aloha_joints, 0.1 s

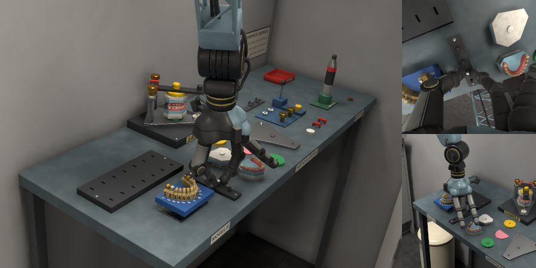R joints -56 83 -27 106 97 24 48, 503 221 32, -1 -11 -99, -10 -99 11, 7, tips 0 -20 176, 30 125 157, 0 11 178, -30 123 159. Torso joints 859. Camera -159 841 589, 68 -57 -45, -60 -79 9
[-0.973, 1.454, -0.475, 1.858, 1.689, 0.415, 0.844, 0.04, 0.000, -0.020, 0.176, 0.030, 0.125, 0.157, 0.000, 0.011, 0.178, -0.030, 0.123, 0.159, 0.859]

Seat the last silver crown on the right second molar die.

[-0.974, 1.454, -0.475, 1.857, 1.689, 0.415, 0.844, 0.02, 0.000, -0.017, 0.175, 0.030, 0.122, 0.159, 0.000, 0.008, 0.176, -0.030, 0.122, 0.159, 0.859]
